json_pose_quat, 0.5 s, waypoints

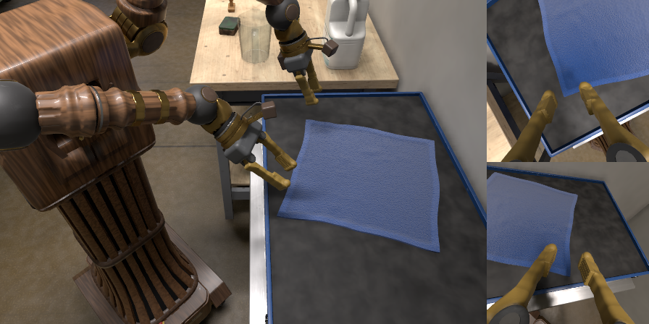R 515 226 1074, 70 35 -62, 44 -90 0, 35. L 394 468 1073, 36 19 -91, 47 -88 0, 36. Camera 804 -142 1613, -50 45 -74, 70 72 -3
{"right": {"position": [0.515, 0.226, 1.074], "rotation": [0.101, -0.877, -0.204, -0.423], "gripper": 0.035}, "left": {"position": [0.394, 0.468, 1.073], "rotation": [0.049, -0.949, -0.236, -0.202], "gripper": 0.036}}

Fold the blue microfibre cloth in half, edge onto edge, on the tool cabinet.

{"right": {"position": [0.511, 0.223, 1.021], "rotation": [0.098, -0.876, -0.200, -0.427]}, "left": {"position": [0.394, 0.467, 1.019], "rotation": [0.048, -0.950, -0.232, -0.202]}}
